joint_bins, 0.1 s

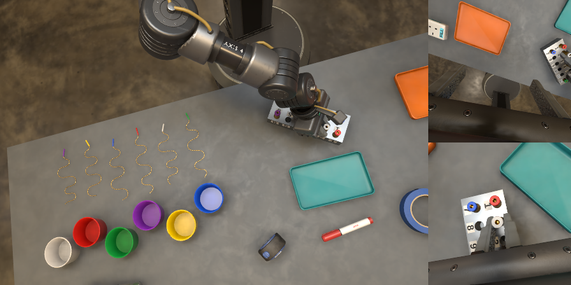R joints 86 19 -113 79 -36 -5 101, 658 -82 54, 34 37 -87, 74 -67 0, 15. L joints 119 12 -124 73 -72 35 148, 617 181 289, 0 0 -100, 0 -100 0, 110. Torso joints 769. Camera 800 -336 865, -26 -4 -96, 35 93 -13

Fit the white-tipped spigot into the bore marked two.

128 128 128 128 128 128 128 70 128 128 128 128 128 128 128 255 128
